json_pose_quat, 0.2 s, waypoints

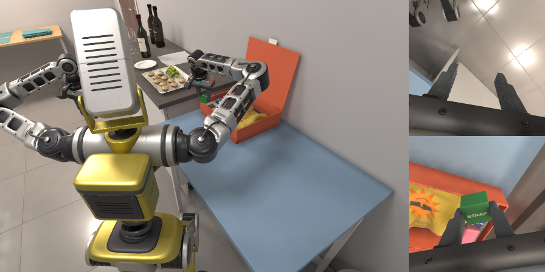R 511 -202 155, 24 -11 -96, 40 92 0, 39. L 300 261 199, 0 0 -100, 36 93 0, 60. Base. Camera -445 -271 687, 77 7 -63, 5 -100 -4
{"right": {"position": [0.511, -0.202, 0.155], "rotation": [0.132, 0.204, 0.970, -0.027], "gripper": 0.039}, "left": {"position": [0.300, 0.261, 0.199], "rotation": [0.001, -0.183, -0.983, 0.001], "gripper": 0.060}, "base": [0.000, 0.000, 0.000]}

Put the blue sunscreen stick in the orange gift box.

{"right": {"position": [0.533, -0.209, 0.150], "rotation": [0.137, 0.256, 0.956, -0.035], "gripper": 0.034}}
